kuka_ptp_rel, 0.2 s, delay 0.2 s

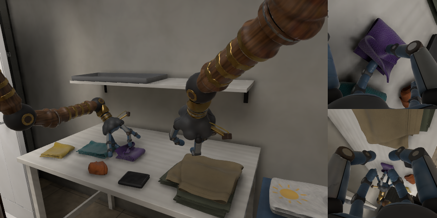R joints 95 87 -136 132 26 -26 -54, 481 -366 230, 54 30 -79, -55 83 -6, 46, tips 0 -33 179, 33 0 179, 0 33 179, -33 0 179. L joints 10 17 -12 73 42 -88 92, 673 82 51, 2 -62 -79, 3 -78 62, 35, tips 0 24 179, 131 0 169, 0 -30 176, -133 0 168. Torso joints 543. Base. Camera -216 -629 545, 85 45 -25, 46 -89 -3

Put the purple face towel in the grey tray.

R: GRIP(45.9)
L: PTP_REL {A1 -0.10, A2 0.10, A3 -0.01, A4 0.30, A5 0.02, A6 -0.23, A7 0.34}
L: GRIP(64.4)
